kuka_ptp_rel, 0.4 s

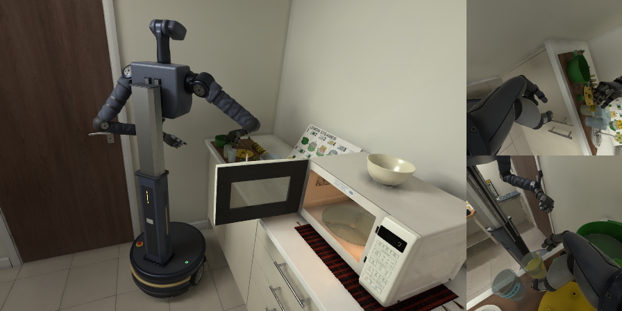R joints 23 51 -39 78 108 -104 -55, 312 -305 96, -76 6 -64, 8 100 0, 70, tips 15 4 124, 23 89 126, 6 90 125, -10 40 66, -21 39 59. L joints -40 18 -19 118 62 -31 39, 240 8 61, -1 -98 -18, -84 -9 53, 10, tips 15 -30 124, 15 -64 125, 6 -44 74, -10 -40 66, -22 -39 59. Torso joints 906. Base. Camera -1109 -837 701, 86 30 -41, 36 -93 6

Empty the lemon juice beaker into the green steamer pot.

R: PTP_REL {A1 -3.66, A2 1.44, A3 -1.26, A4 1.88, A5 0.03, A6 3.69, A7 -2.09}
R: GRIP(70.6)
L: PTP_REL {A1 0.01, A2 0.00, A3 -0.05, A4 -0.08, A5 0.04, A6 0.07, A7 -0.08}
